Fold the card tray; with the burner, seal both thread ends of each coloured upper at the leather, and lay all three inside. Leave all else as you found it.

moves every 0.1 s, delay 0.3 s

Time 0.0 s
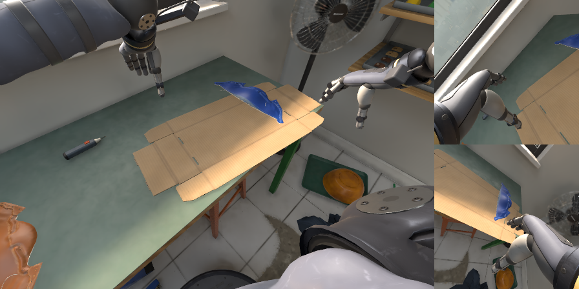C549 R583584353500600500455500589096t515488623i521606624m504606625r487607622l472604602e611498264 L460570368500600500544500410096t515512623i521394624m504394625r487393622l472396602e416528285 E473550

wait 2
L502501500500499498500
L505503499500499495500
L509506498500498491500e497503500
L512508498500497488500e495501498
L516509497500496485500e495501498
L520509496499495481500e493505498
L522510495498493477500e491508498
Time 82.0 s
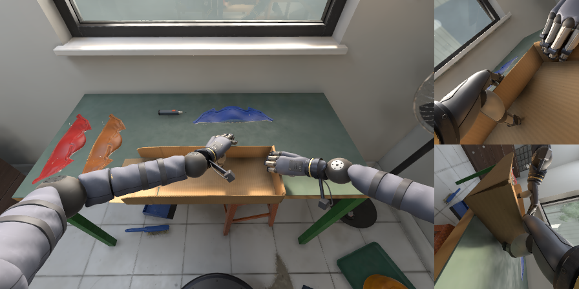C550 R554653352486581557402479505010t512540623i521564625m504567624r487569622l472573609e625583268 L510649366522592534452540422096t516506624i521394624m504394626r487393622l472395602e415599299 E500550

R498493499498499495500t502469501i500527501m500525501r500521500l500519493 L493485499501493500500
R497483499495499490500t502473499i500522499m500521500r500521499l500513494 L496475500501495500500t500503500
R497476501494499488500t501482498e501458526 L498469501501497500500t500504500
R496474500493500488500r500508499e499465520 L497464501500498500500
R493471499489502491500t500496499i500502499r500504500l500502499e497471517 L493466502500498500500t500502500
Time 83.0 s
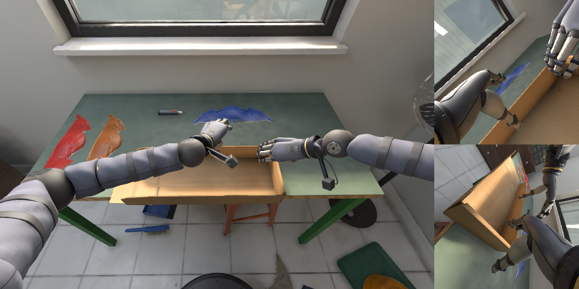C550 R551638352503591542400500508096t515488623i521602625m503606625r487607622l472604602e625562280 L505630366517591538461542418096t515512623i521394624m504394626r487393622l472395602e410594301 E500550

R449506493489519504500 L440496516501498499500
R444509491488522504500 L439495517501498499500e466481480
R446512492489521504500 L439495517502498500500e469478481
R454516493491519504500 L440495517
R463523495493516504500 L442495516501498499500
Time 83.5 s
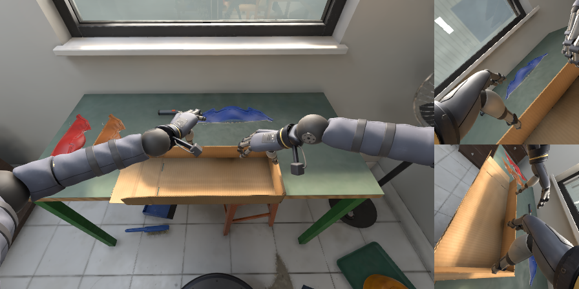C550 R532633348505598518405499532096t515488623i521601626m503606625r487607622l472604602e616562292 L479626374517590540465544417096t515512623i521394624m504394626r487393622l472395602e392586293 E500550

R470530496495513504500 L445495516501498499500
R477532497497509503500 L452496513501499500500
R485528498499506502500 L463497511501499500500
R491522499499504501500 L477497507
R497518500e493509500 L490499503
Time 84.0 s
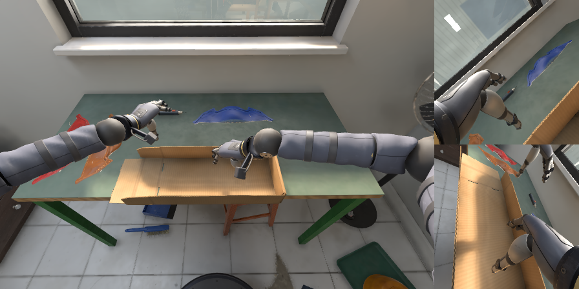C550 R508644345502600502420500560096t515488623i521601626m503606625r487607622l472604602e600574303 L448624383517589543468546417096t515512623i521394624m504394626r487393622l472395602e379576284 E500550

R499516500e495506500
R500516499
R501515498m501501500
R502514498m501502501
Ri500505498
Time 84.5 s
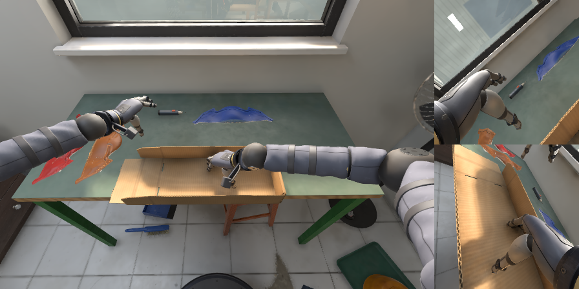C550 R503655345499600500424500565096t515488623i521601626m503606625r487607622l472604602e594582303 L437623387517588544468547417096t515512623i521394624m504394626r487393622l472395602e376572282 E500550

Ri500506498
Ri500507498m502503502
Rm502504502
Rt501502501i500501500
Ri500499501m502505502 L499503503
